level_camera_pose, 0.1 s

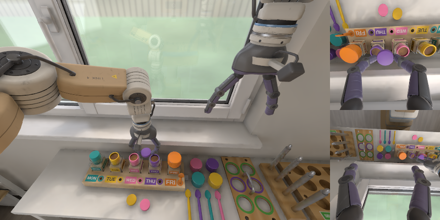R 181 199 260, 0 100 0, -100 0 5, 126, tips 0 -74 146, 0 74 147. L -76 462 323, 0 100 -1, -100 0 5, 36, tips 0 27 146, 0 -26 146. Base. Camera 645, 0 61 79, 100 0 0
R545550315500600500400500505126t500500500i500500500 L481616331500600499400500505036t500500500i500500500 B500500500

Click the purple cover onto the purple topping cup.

L488621333500600500400500505021t500496499i500506498
